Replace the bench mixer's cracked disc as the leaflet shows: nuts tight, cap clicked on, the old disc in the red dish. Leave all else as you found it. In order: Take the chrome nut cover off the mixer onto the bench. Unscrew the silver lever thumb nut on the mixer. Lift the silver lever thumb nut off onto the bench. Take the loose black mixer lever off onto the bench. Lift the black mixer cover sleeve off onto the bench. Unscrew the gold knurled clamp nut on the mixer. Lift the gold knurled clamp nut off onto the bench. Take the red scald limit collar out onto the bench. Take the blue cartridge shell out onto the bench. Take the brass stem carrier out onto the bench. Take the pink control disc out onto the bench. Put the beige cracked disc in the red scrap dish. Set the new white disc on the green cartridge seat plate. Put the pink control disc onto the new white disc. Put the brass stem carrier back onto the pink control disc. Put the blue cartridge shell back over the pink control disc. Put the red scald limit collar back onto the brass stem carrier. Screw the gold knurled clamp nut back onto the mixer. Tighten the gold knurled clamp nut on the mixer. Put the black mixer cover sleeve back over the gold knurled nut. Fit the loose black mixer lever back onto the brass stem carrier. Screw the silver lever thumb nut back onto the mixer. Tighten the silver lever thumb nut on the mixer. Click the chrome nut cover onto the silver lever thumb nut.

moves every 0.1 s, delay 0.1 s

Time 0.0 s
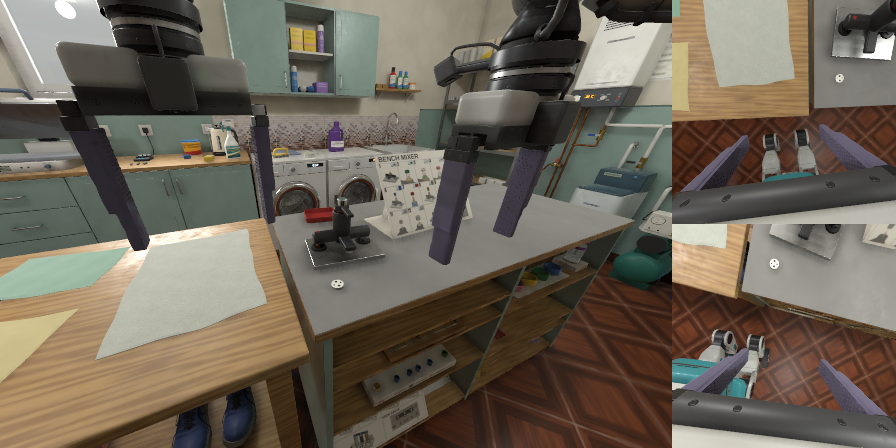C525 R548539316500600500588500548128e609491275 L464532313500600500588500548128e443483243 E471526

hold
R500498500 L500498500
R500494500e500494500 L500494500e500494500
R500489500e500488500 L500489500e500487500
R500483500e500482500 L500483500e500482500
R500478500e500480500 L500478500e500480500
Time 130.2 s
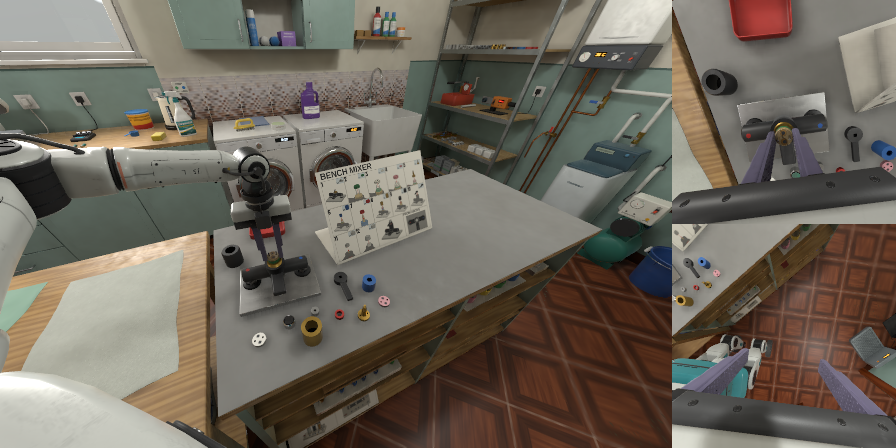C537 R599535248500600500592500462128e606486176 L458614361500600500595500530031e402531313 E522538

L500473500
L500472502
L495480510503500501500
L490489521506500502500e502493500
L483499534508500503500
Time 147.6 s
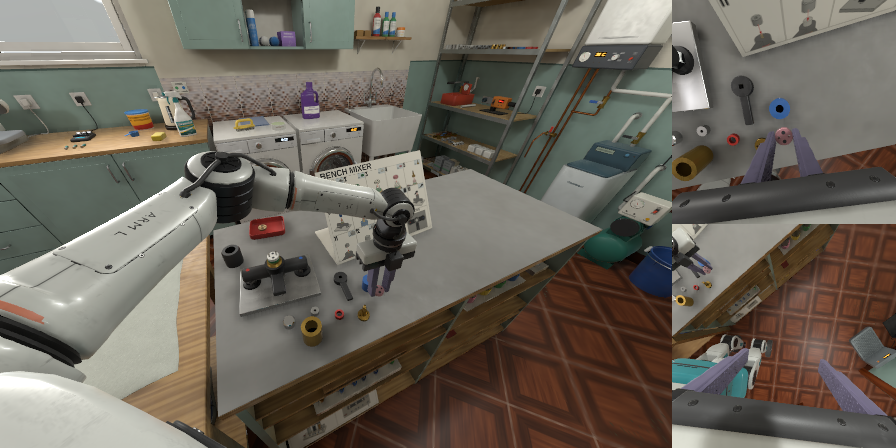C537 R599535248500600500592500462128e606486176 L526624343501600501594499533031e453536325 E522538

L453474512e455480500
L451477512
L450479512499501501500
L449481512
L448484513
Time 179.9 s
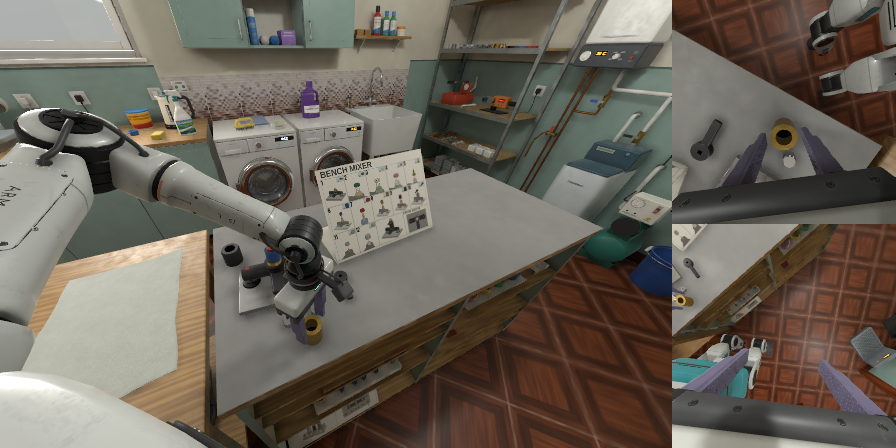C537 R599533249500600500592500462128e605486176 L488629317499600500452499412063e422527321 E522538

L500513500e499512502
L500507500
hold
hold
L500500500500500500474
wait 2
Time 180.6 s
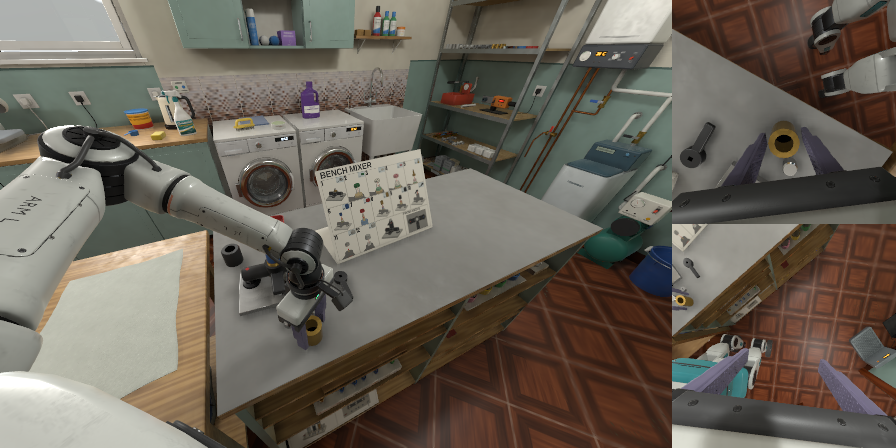C537 R599534248500600500592500462128e606486176 L488634317500600500452500412063e422531322 E522538

hold
hold
hold
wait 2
L499491501
L498480503500498500500
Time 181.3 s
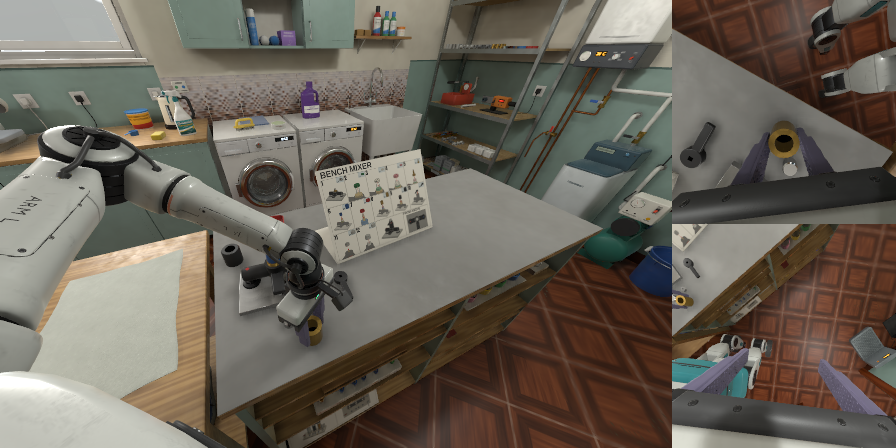C537 R599534248500600500592500462128e606486176 L488633317499600500452499412048e421530321 E522538

L494469510500496500500
L489462517500495500500
L485461523500493500500
L482462526500492500500
L481463528500491500500e481487487
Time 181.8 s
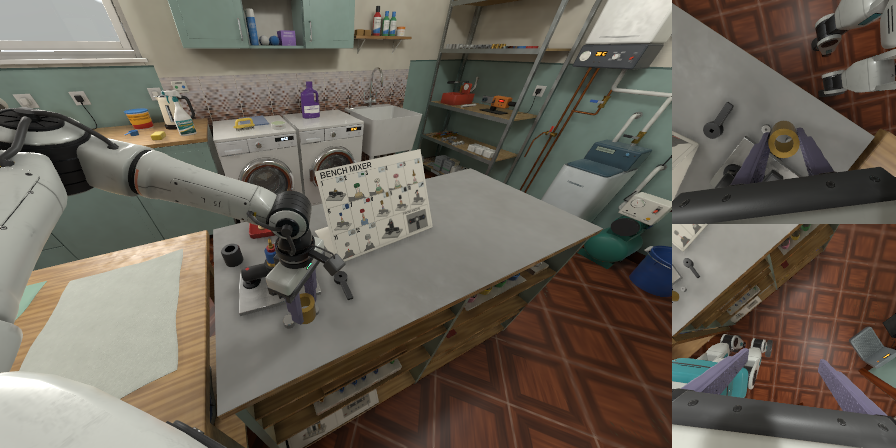C537 R599534249500600500592500462128e606486176 L482615326500600500460500408048e410523316 E522538

L480463529500491500500
L479465531500491501500
L479467532501490501500
L478469533501490501500
L477471534500491500500
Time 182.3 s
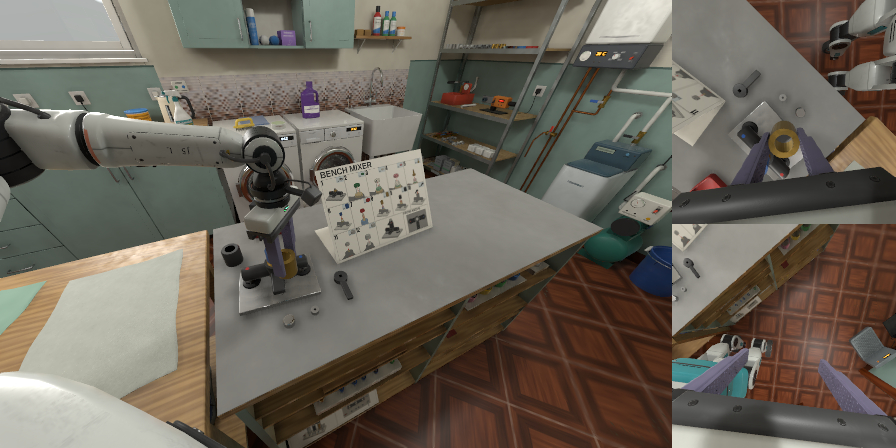C537 R599534249500600500592500462128e606486176 L471595343500600500478500403048e403519310 E522538

L476476535500492500500
L477484533501492501500
L482498526501493501500
L488512518501495501500e502502502
L494523509501497500500e501506503
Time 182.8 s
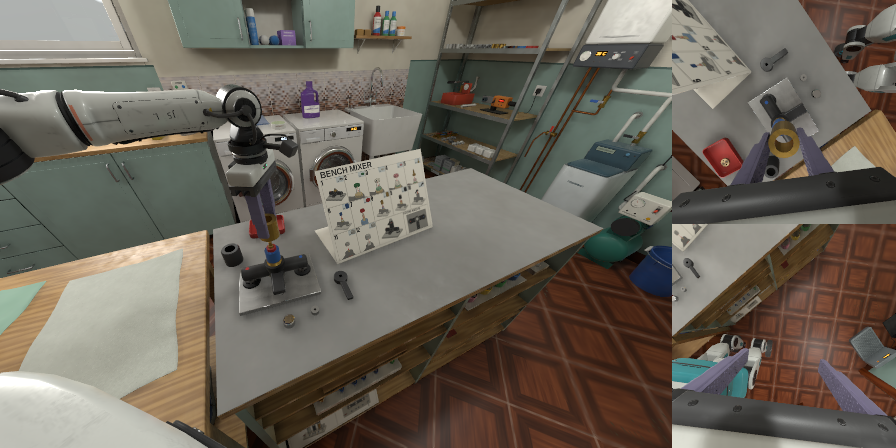C537 R599534249500600500592500462128e606486176 L459588359500600499492499400048e403519310 E522538

L499527503e499508502
L500524500e500507502
L500518500
L500509500
hold
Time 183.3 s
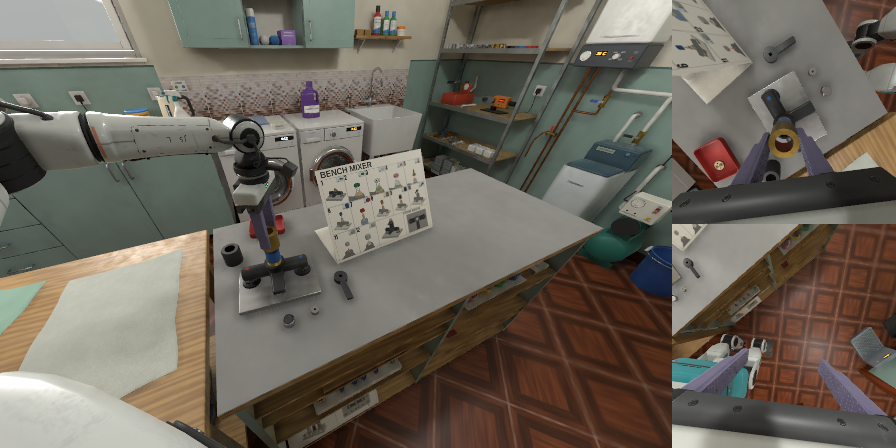C537 R599534248500600500592500462128e605486176 L458600361500600500494500400048e403522311 E522538

hold
hold
L500501500
L500502499
L500504499
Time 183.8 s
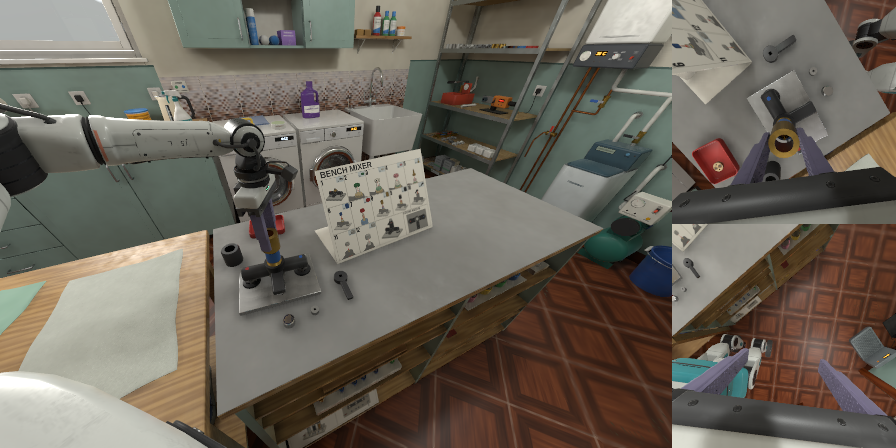C537 R599534248500600500592500462128e606486176 L458601361500600500494500400048e402522311 E522538

L500505500
L500505500
L500505500
L500505500
L500505500
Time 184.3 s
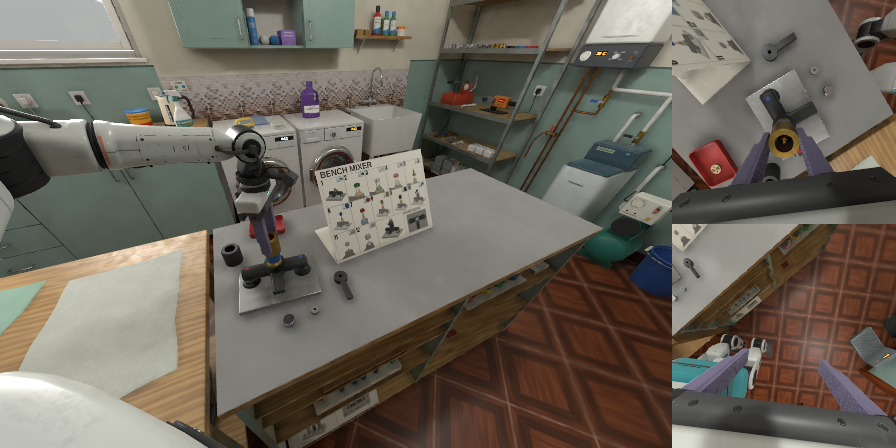C537 R599534248500600500592500462128e605486176 L458604361500600500494500400048e403523312 E522538

L500505500
L500505500
L500504500
L500504500
L500505500
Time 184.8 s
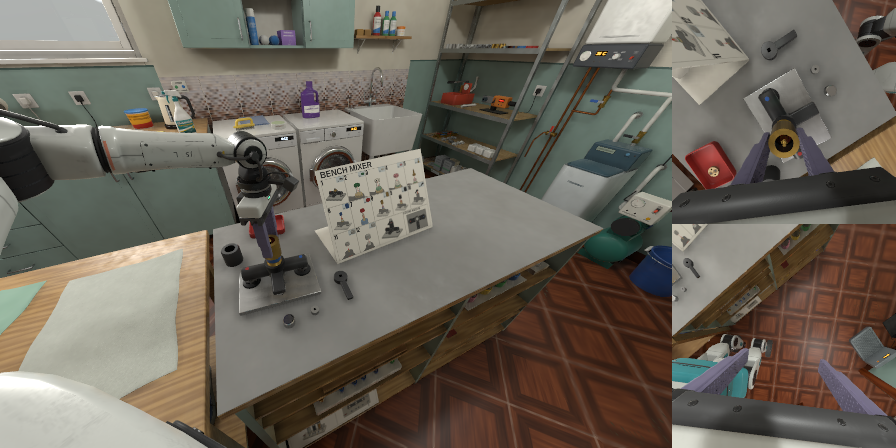C537 R599534248500600500592500462128e605486176 L458607361500600500494500400048e403524312 E522538

L500506500
L500505500
L500504500
L500505500
L500505500
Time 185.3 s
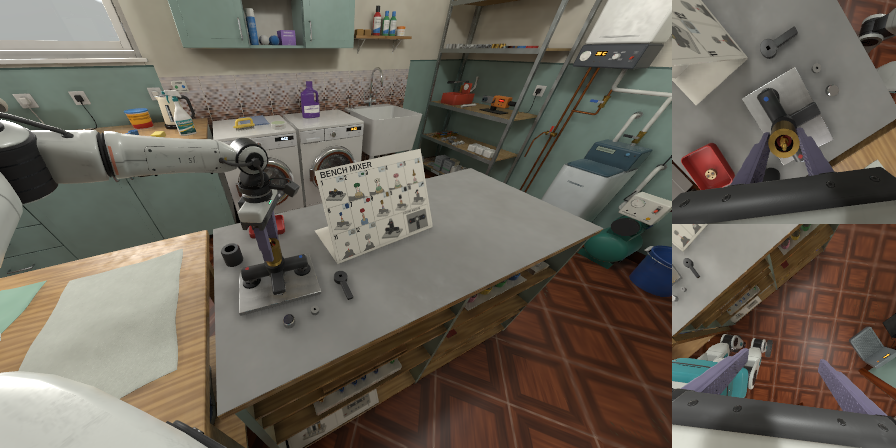C537 R599534249500600500592500462128e605486176 L458610361500600500494500400048e403526312 E522538

L500505500
L500504499
L500502500
L500501500
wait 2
L500501500500522500500
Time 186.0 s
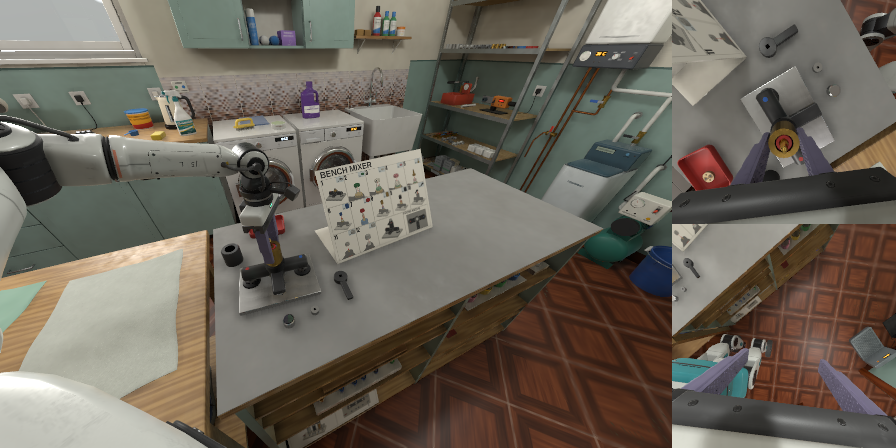C537 R599534249500600500592500462128e605486176 L458612361500600500494500400048e403526313 E522538

L500501500500545500500
L500501500500553500500e500500500
L500501500500553500500
L500501500500554500500
L500501500500554500500
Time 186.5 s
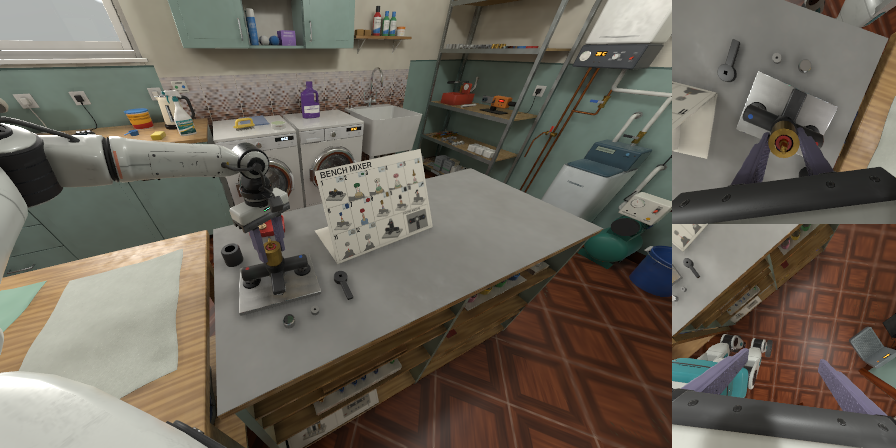C537 R599534249500600500592500462128e606486176 L458612361500600500421500438048e403528313 E522538

L500501500500553500500
L500501500500553500500e500500500
L500501500500554500500
L500501500500551500500
L500501500500538500500
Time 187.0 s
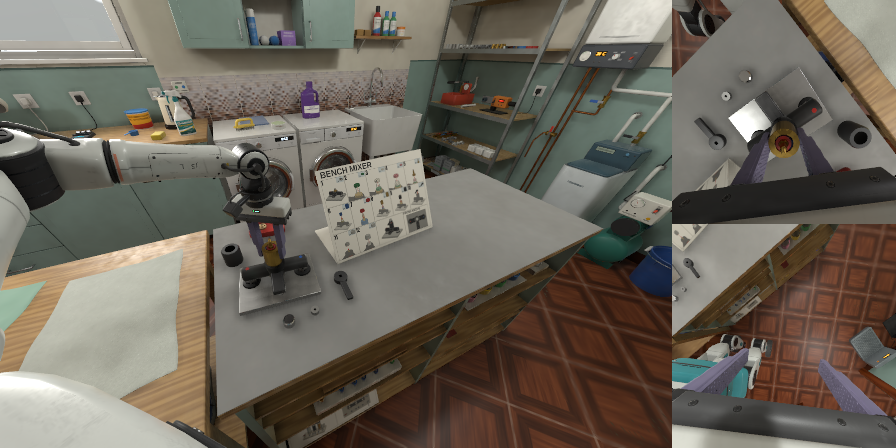C537 R599534249500600500592500462128e606486176 L458612361500600500406500534048e403529313 E522538

L500501500500525500500
L500501500500519500500
L500501500500518500500
L500501500500518500500
L500501500500517500500e500499500
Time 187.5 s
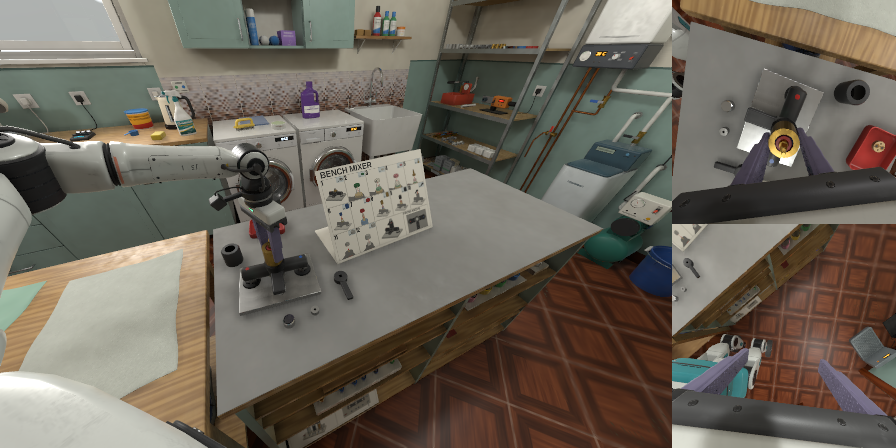C537 R599534249500600500592500462128e606486176 L458612361500600500431500573048e402530313 E522538

L500501500500517500500
L500501500500518500500
L500501500500518500500
L500501500500517500500
L500501500500517500500
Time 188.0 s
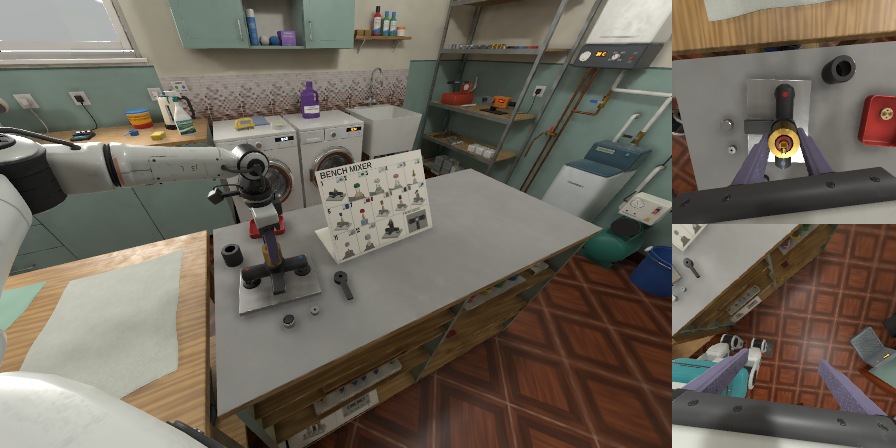C537 R599534249500600500592500462128e606486176 L458613361500600500460500591048e402530313 E522538

L500501500500520500500
L500501500500533500500e502498501
L500501500500546500500
L500501500500552500500
L500501500500554500500
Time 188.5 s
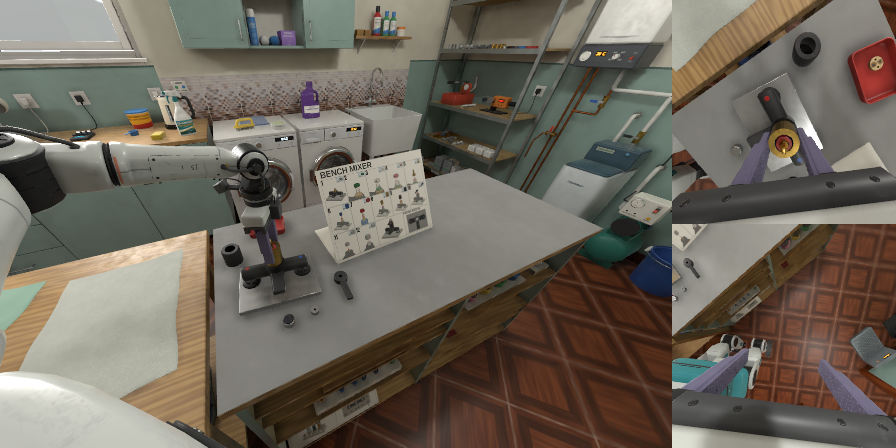C537 R599534249500600500592500462128e606486176 L458612361500600500521500598048e402530313 E522538

L500501500500554500500
L500501500500551500500e501501501
L500501500500538500500
L500501500500525500500
L500501500500519500500
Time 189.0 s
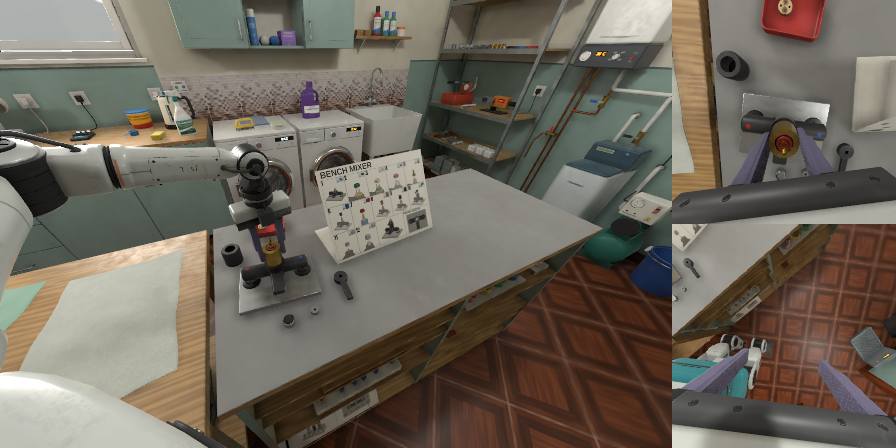C537 R599534249500600500592500462128e606486176 L458612361500600500588500547048e402531313 E522538

L500501500500517500500
L500501500500517500500
L500501500500520500500
L500501500500533500500e500499500
L500501500500546500500
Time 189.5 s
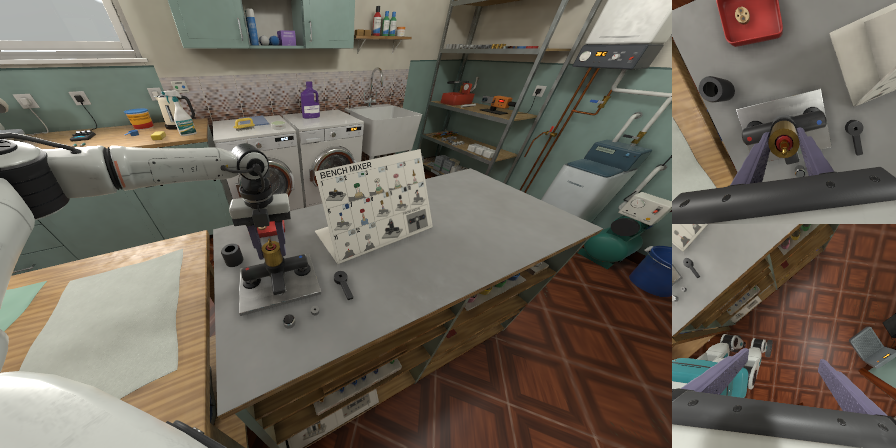C537 R599534249500600500592500462128e606486176 L458613361500600500599500511048e402531313 E522538

L500501500500552500500
L500502500500550500510
L500502500500531500500
hold
L500502500500501500500
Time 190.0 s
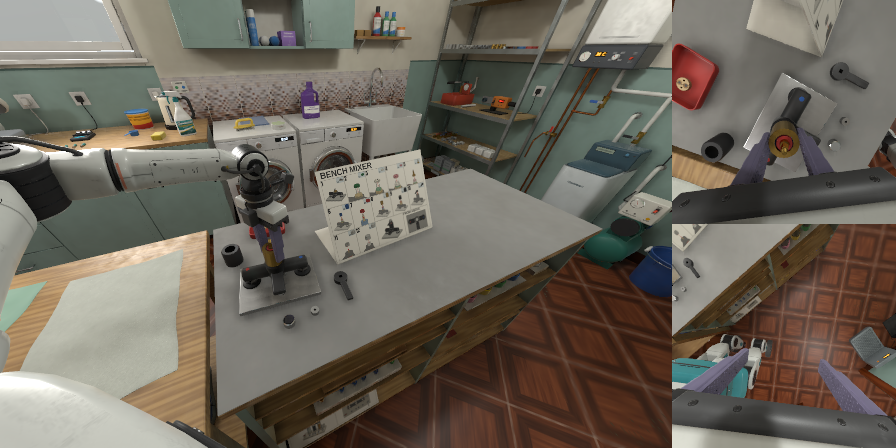C537 R599534249500600500592500462128e606486176 L458613361500600500579500439050e402533313 E522538

hold
L500499500
hold
hold
hold
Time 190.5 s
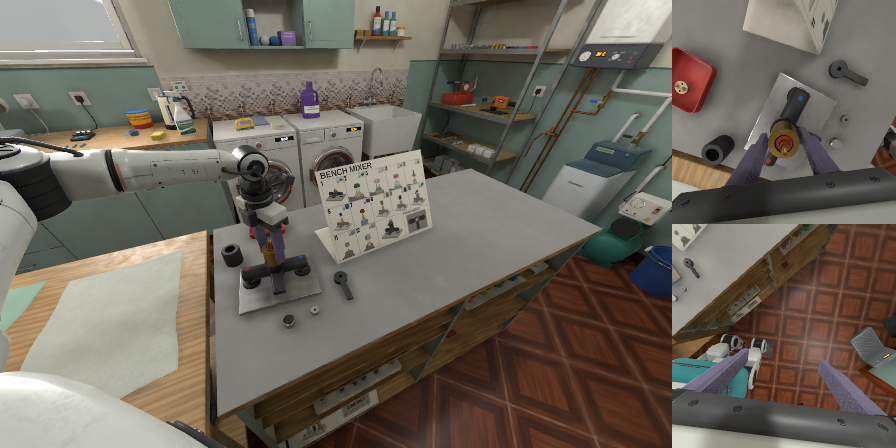C537 R599534249500600500592500462128e606486176 L458613361500600500580500439058e402533313 E522538

L500500500500477500500e501496500
L500500500500454500500
L500499500500446500500
L500500500500446500500
L500501500500446500500e502497501
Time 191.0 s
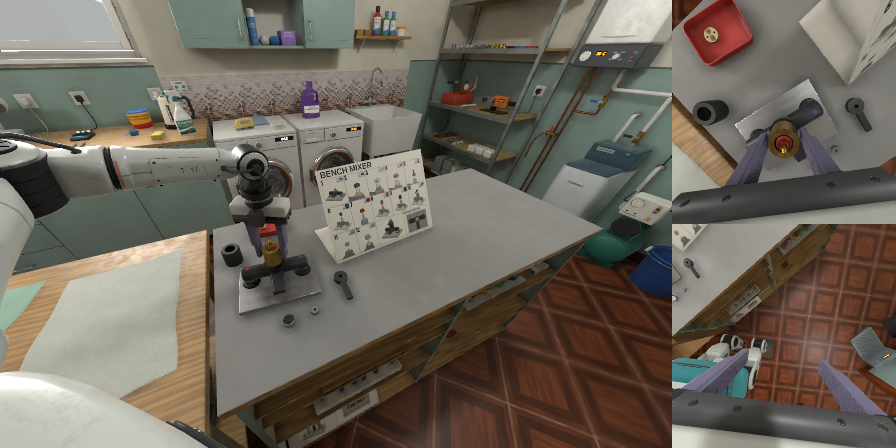C537 R599534249500600500592500462128e606486176 L458613361500600500599500511058e402532313 E522538

L500500500500445500500
L500499500500445500500
L500500500500446500500
L500500500500446500500e502497501
L500500500500445500500
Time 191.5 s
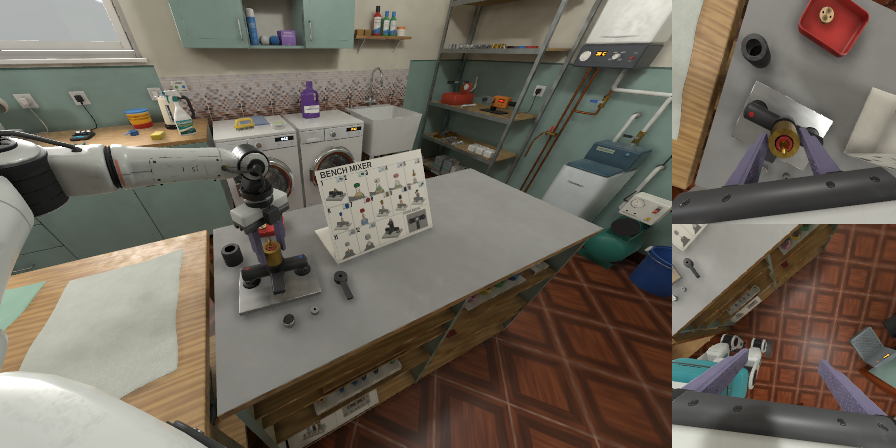C537 R599534249500600500592500462128e606486176 L458613361500600500541500591058e402530313 E522538

L500499500500445500500
L500500500500446500500
L500500500500446500500e501496500
L500500500500446500500
L500500500501446500500
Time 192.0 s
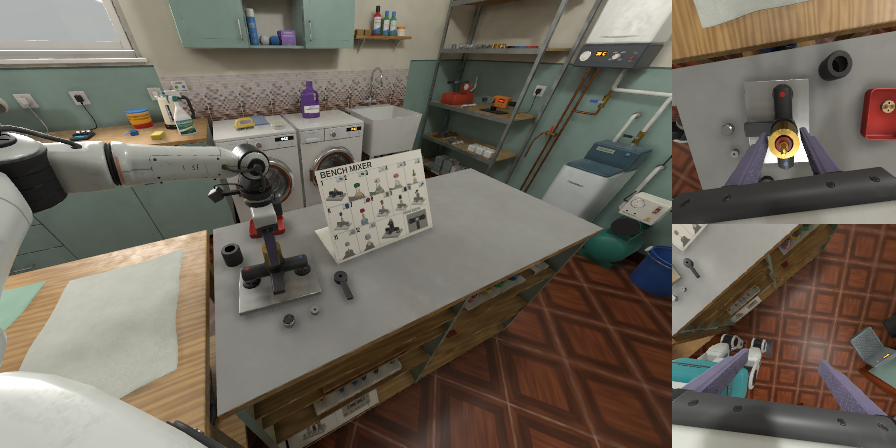C537 R599534249500600500592500462128e605486176 L458613361500600500442500582058e403529313 E522538

L500500500501445500500
L500500500500445500500
L500500500500446500500e501496500
L500500500500446500500
L501499500500445500500
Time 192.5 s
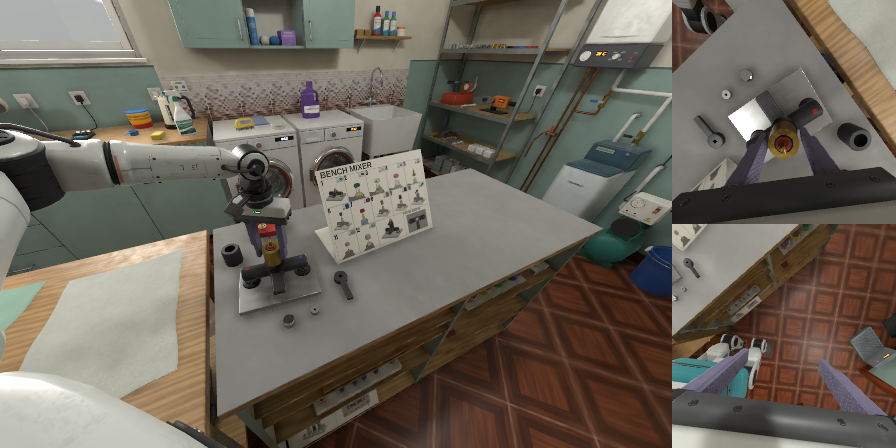C537 R599534249500600500592500462128e606486176 L458613361500600500400500492058e403528313 E522538

L500500500500445500500
L500500500500446500500e501497500
L500500500500446500500
L500500500500446500500
L500500500500445500500e501496500
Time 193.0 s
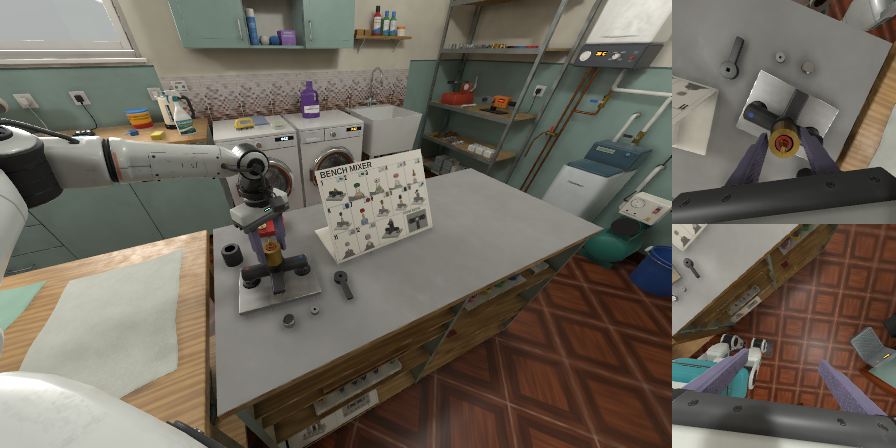C537 R599534249500600500592500462128e605486176 L458612361500600500457500410058e403527313 E522538

L500500500500449500500
L500500500500469500500
hold
L500500500500498500500
L500500500500500500479
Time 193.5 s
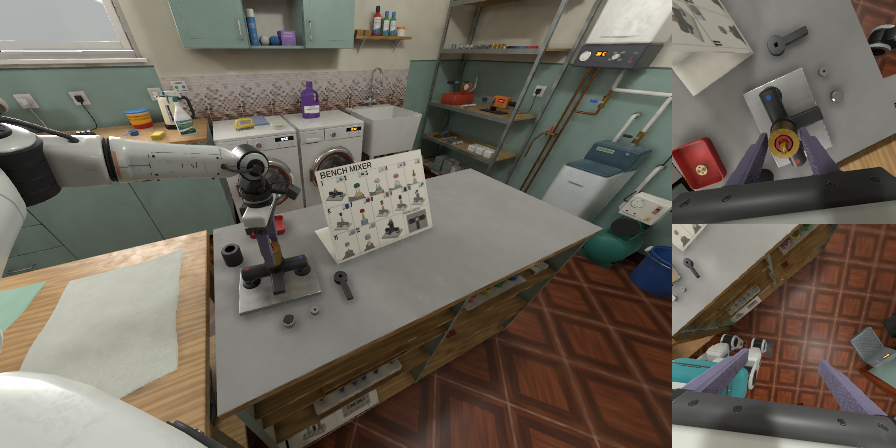C537 R599534248500600500592500462128e606486176 L458613361500600500505500400058e403527313 E522538

hold
hold
hold
hold
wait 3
L500500500500523500500
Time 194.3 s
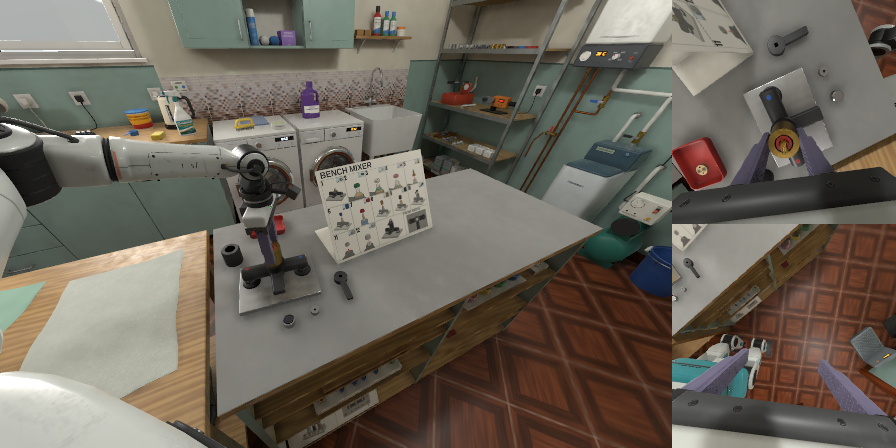C537 R599534249500600500592500462128e606486176 L458613361500600500504500400048e403527313 E522538

L500500500500546500500
L500500500500554500500e501501501
L500500500500554500500
L500500500500554500500
L500500500500555500500
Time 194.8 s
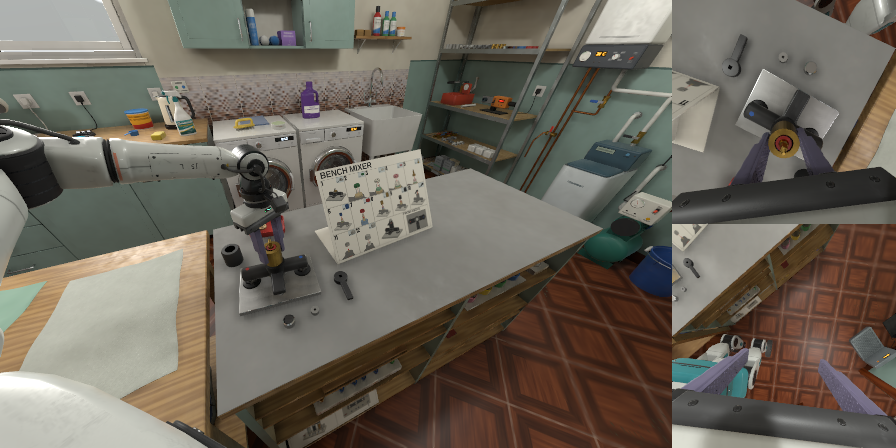C537 R599534249500600500592500462128e606486176 L458613361500600500427500431048e403528313 E522538

L500500500500555500500e500501500
L500500500500554500500
L500500500500554500500
L500500500500555500500
L500500500500555500500e500500500
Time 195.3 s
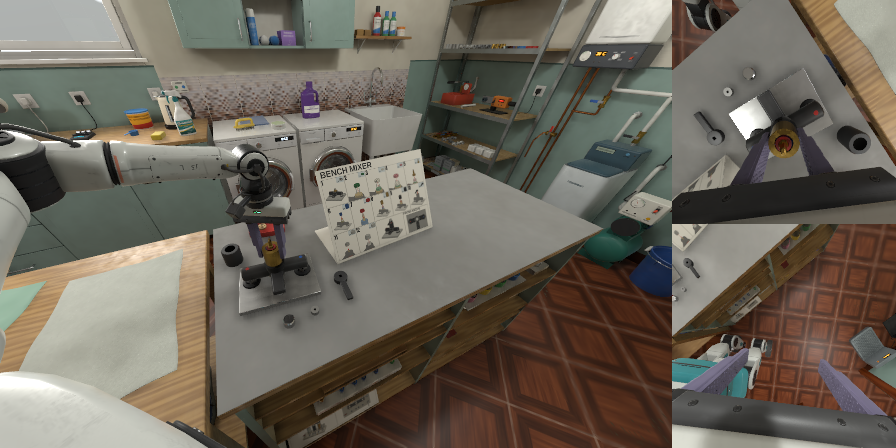C537 R599534249500600500592500462128e606486176 L458613361500600500404500528048e402529313 E522538

L500500500500555500500
L500500500500555500500
L500500500500554500500
L500500500500554500500e499499499
L500500500500555500500
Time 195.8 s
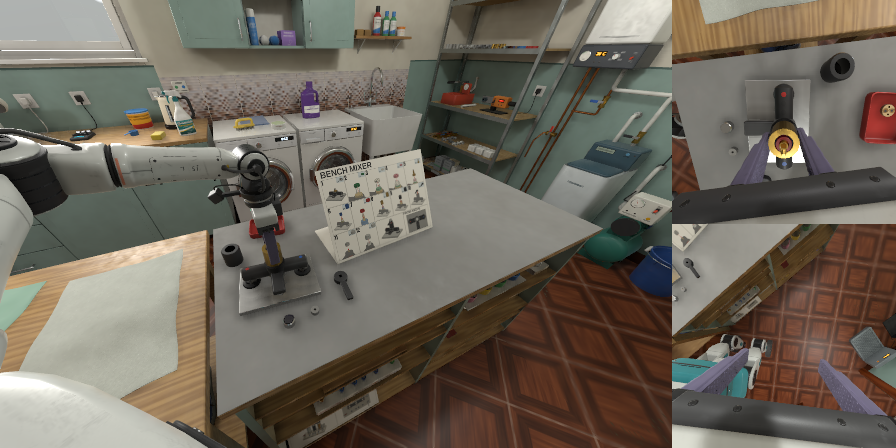C537 R599534248500600500592500462128e606486176 L458613361500600500476500597048e402530313 E522538

L500500500500555500500
L500500500500554500500
L500500500500554500500e500500500
L500500500500555500500
L500500500500555500500
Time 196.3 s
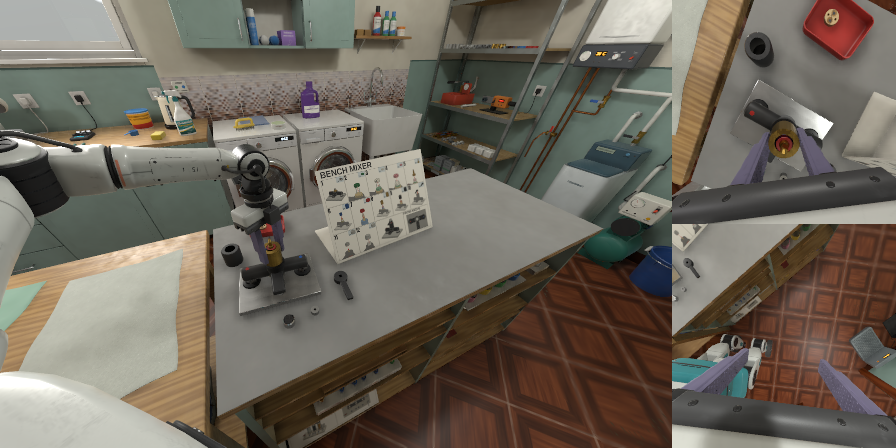C537 R599534249500600500592500462128e606486176 L458613361500600500571500570048e402531313 E522538

L500500500500554500500
L500500500500554500500e500500500
L500500500500555500500
L500500500499555500500
L500500499499551500510
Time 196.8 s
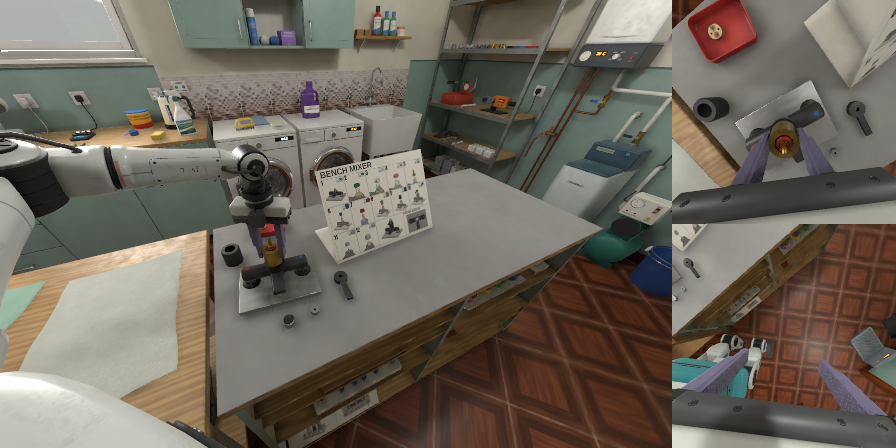C537 R599534249500600500592500462128e606486176 L458613361500600500596500473048e402532313 E522538

L500500500500531500500
L500500500500511500500
hold
L500500499
hold
